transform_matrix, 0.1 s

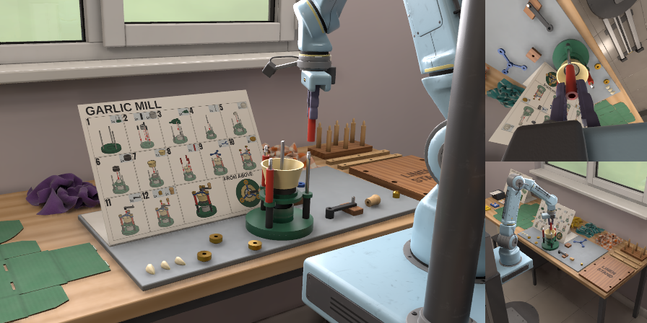R 458 -15 1030, -1 0 -100, -88 48 1, 15. Base. Camera -412 693 1252, 81 -50 -29, -52 -85 1
matrix: -0.478 -0.878 -0.005 0.458 -0.878 0.478 0.002 -0.015 0.001 0.006 -1.000 1.030; gripper: 0.015
base: 0.000 0.000 0.000

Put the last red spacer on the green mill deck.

matrix: -0.481 -0.877 -0.008 0.459 -0.877 0.481 -0.001 -0.014 0.004 0.007 -1.000 1.025; gripper: 0.010
